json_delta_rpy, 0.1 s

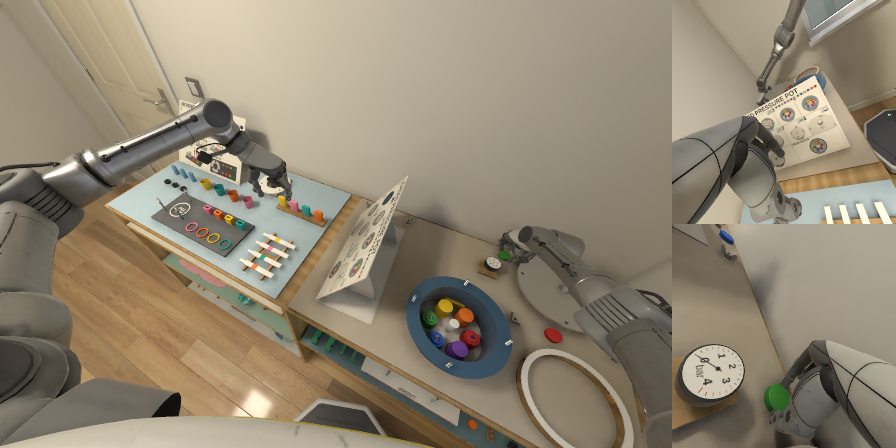R 736 -537 858, 6 -16 -98, 95 30 0, 19, tips 15 26 134, 17 74 135, 7 47 72, -11 44 64. L 620 256 1154, 0 0 -100, -1 100 0, 42, tips 12 -11 134, 16 -90 135, 6 -47 80, -11 -43 71. Base. Camera 134 11 1628, 65 9 -76, 14 -99 0

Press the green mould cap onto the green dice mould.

{"right": {"position": {"x": -1.0, "y": 1.4, "z": 10.1}, "grip": 0.04, "middle": {"middle_x": 0.0, "middle_y": 0.0, "middle_z": -1.0}}, "left": {"position": {"x": 0.3, "y": 0.3, "z": -0.2}}}
